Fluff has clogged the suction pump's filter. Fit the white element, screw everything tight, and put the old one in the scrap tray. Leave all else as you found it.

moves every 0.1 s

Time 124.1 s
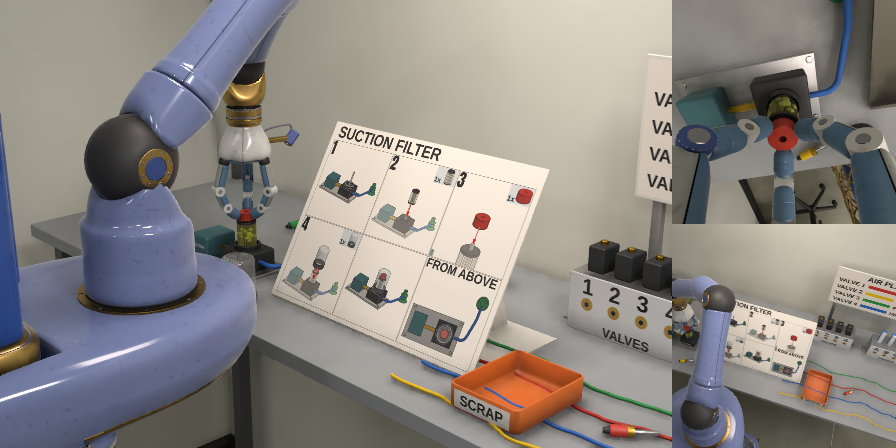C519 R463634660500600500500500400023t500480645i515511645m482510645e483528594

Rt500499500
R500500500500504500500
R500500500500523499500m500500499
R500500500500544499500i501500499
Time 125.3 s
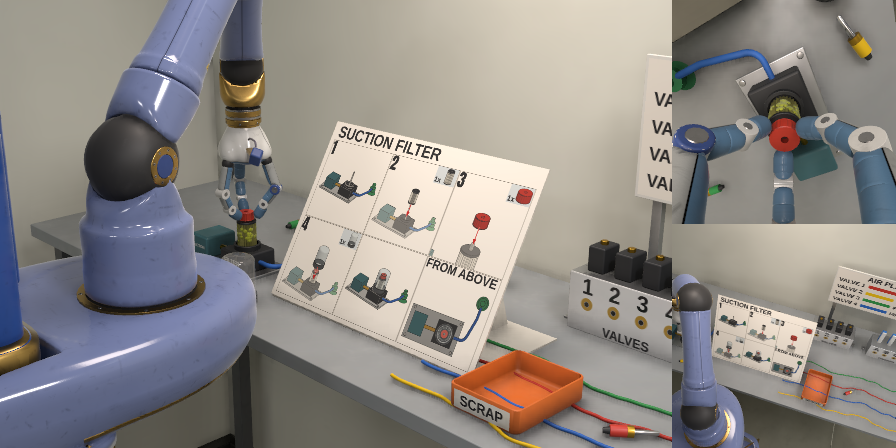C519 R463634660500600500403500524025t500479645i517510645m482510645e466521596

R500500500500555499500
R500499500500555499500
R500499500500556500500i497500499
R500500500500555500500
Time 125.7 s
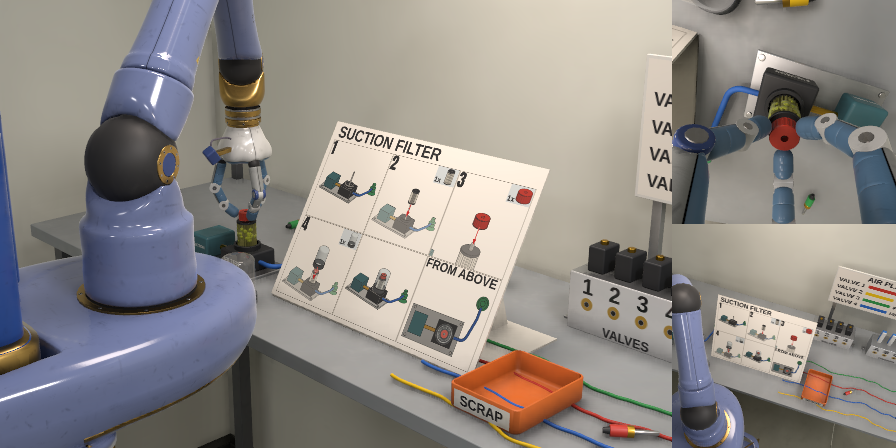C519 R463634660500600500462500592025t500479645i517510645m482510645e459519598

R500500500499555499500
R501500500499556499500
R501500500500555500500
R500500500500555500500
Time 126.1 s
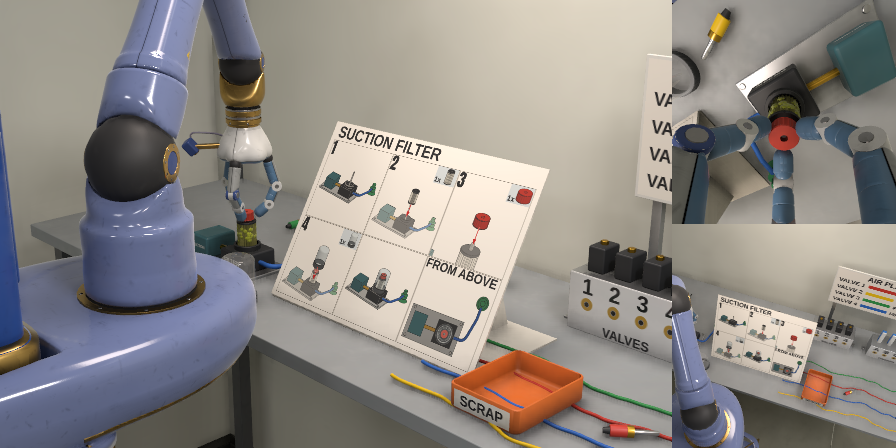C519 R463634660500600500543500590025t500479645i517510644m482510645e453518599

R500500500500555499500
R501500500500555499500i497500499
R501499499500555499500
R500500499500555499500t500501499i499500500
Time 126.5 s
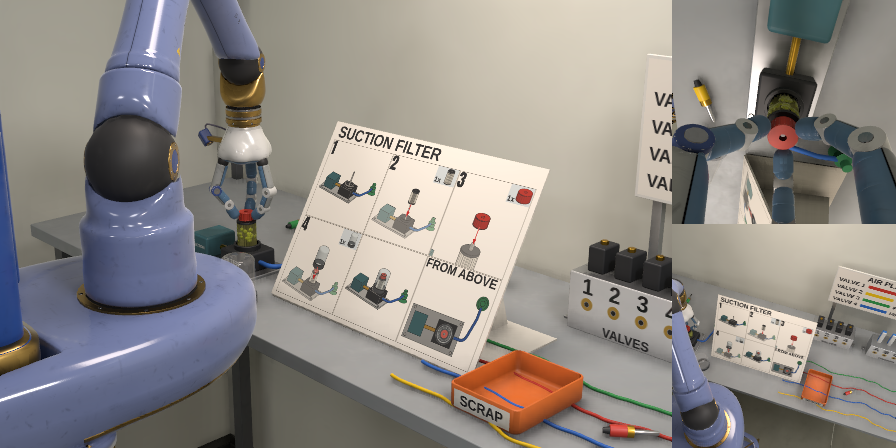C519 R463633660500600500596500529025t500479645i516510644m482510645e446518601

R500500500500555499500
R500500499500556500500
R500499500500556500500
R500500500500556499500t500501500
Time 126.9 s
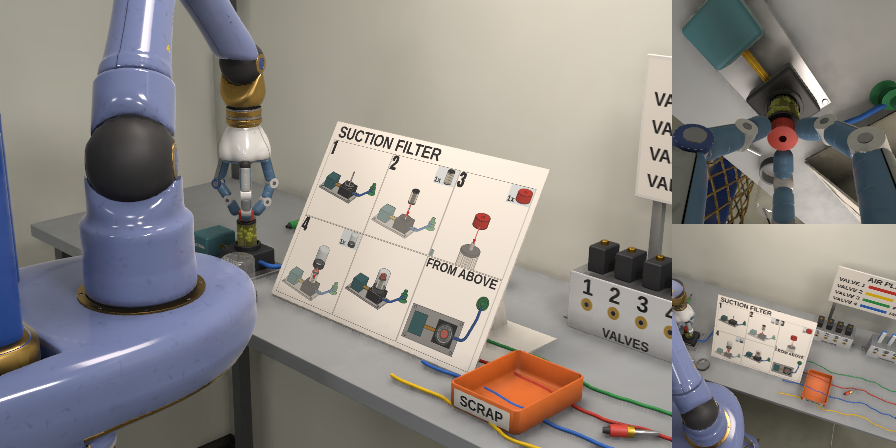C519 R463634660500600500585500447024t500479644i516511644m482510645e440519602

R500500500499555499500
R500500499499555499500i500500499
R500500500500555499500
R500500500500555499500i501500500
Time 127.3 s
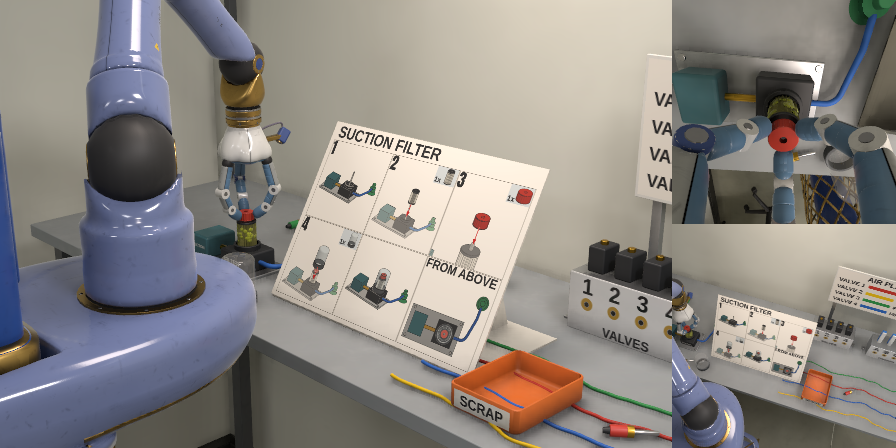C519 R463634660500600500518500402024t500480645i516510644m482510645e432521604

R500500500500555500500
R500499500500552499500
R500499500500532499500i499500500
R500500500500511500500
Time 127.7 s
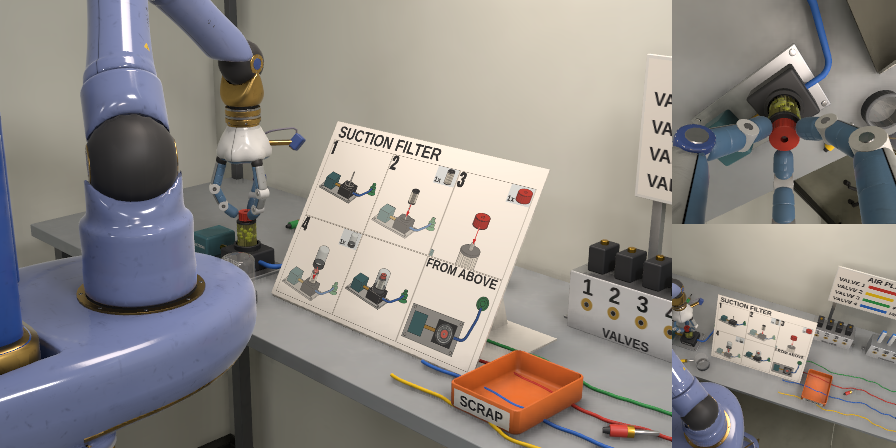C519 R463633660500600500459500409024t500480645i516511644m481510645e426523605

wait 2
Rt500498502i503500502m499501502
Rt500500502i501499502m501500502
Rt500501502i500499502
Rt500504500i498498501m504498500
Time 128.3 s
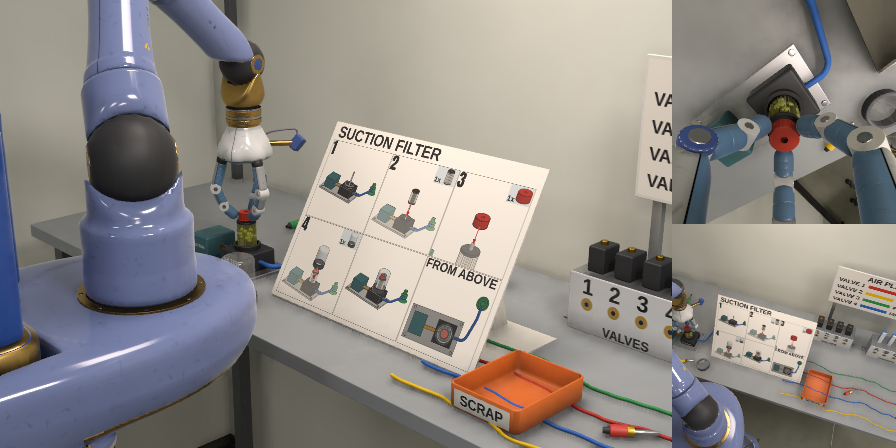C519 R463634660500600500459500409025t500480647i517510646m481510647e427524605

Rt500505500i497498500m505498500
Rt500501500i496497500m502499500
Rt500501499i498499499m502499499
Rt500506497i493496496m508495496
Rt500511495i488493493m514492493
Rt500510496i489494494m513493493
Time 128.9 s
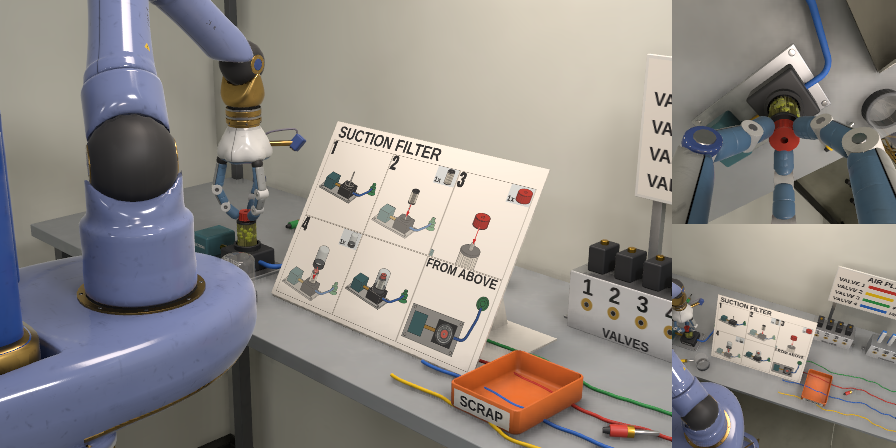C519 R463634660500600500459500409020t500482646i515509646m484509647e427524606

R500499500500496500500m512493494
R500499499500477500500
R500499499500456500500
R500498499500447501500m513493494
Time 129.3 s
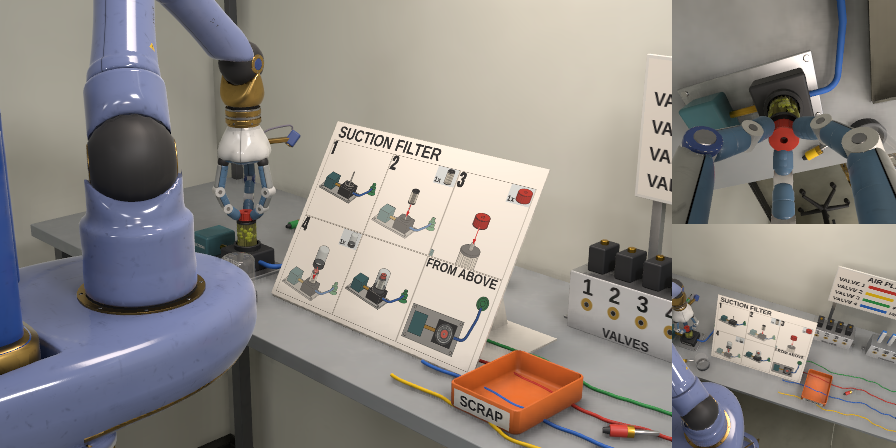C519 R463634660500600500503500400020t500482646i515508646m484509647e429522605

R500498499500445501500t500511495i488493494m515493493
R501498499500445500500t500513494i486492492m516492491
R501498499500445500500i485492492m517491491
R501497499500444501500
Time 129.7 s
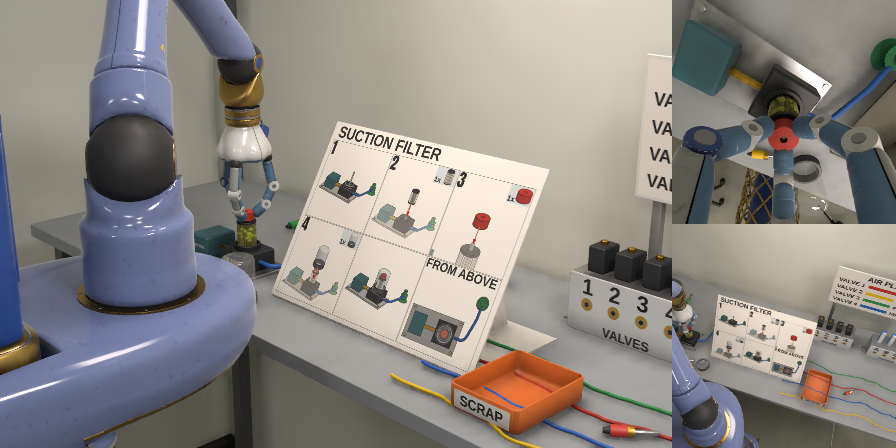C519 R463633660500600500576500435019t500482646i515508646m484509647e436520603

R501497499500444501500
R501497499500445501500
R501497499500445501500
R501497499500445501500
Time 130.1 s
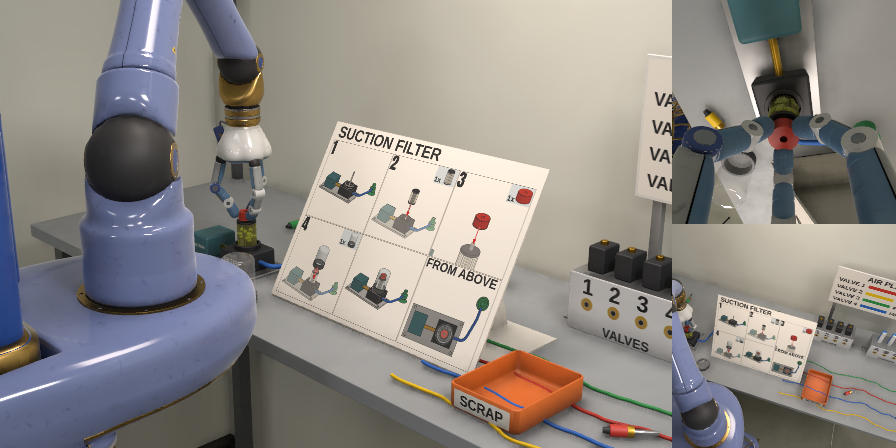C519 R463633660500600500599500513019t500482647i515508646m484508647e443519601

R501497499501444501500
R501497499501445501500
R501497499500445501500
R502497499500445500500e511500497
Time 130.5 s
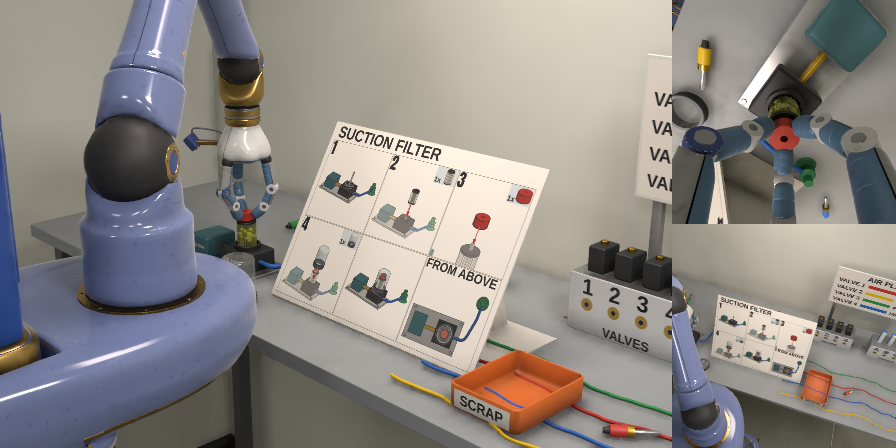C519 R463633660500600500558500582019t500482646i515508646m485509647e450518600

R502497500500444500500
R501497500500444501500
R501498500500445501500
R501497500500444501500
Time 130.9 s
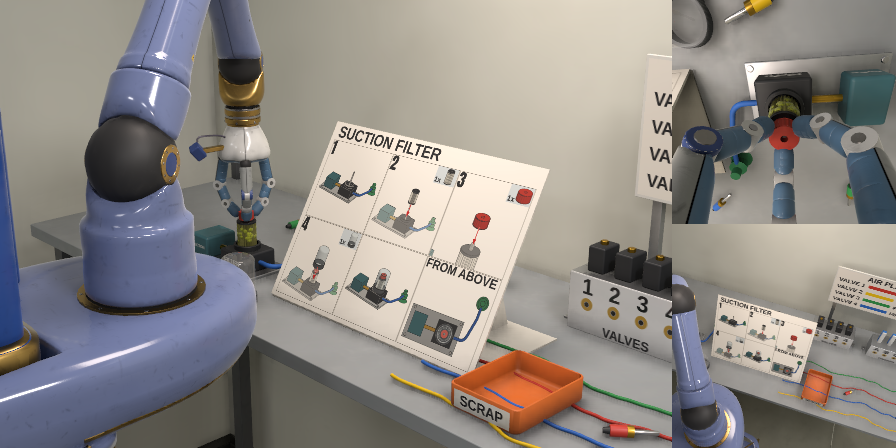C519 R463633660500600500477500597019t500482646i515508646m485509647e456518598

R501497500500445500500
R501498500501445500500
R501497500501445501500m515490491
R501497500500445501500
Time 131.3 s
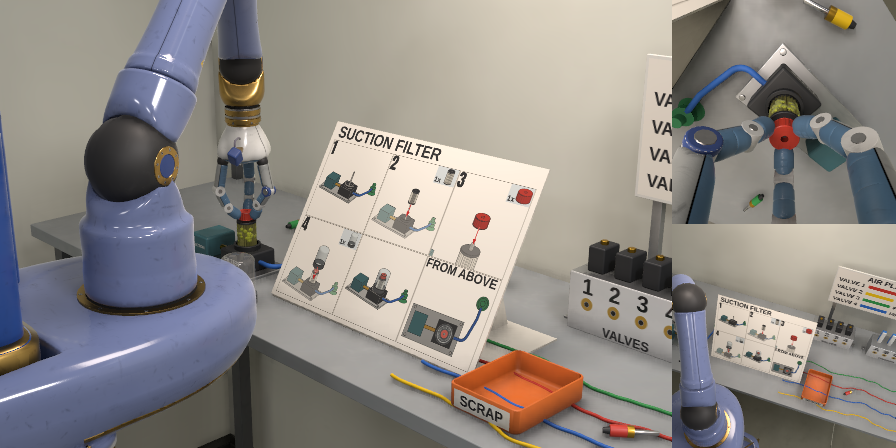C519 R463633660500600500413500549019t500483646i515508646m484509647e463519597

R501497500500445500500
R500497500500444500500
R500497500500445501500
R500497500500445501500
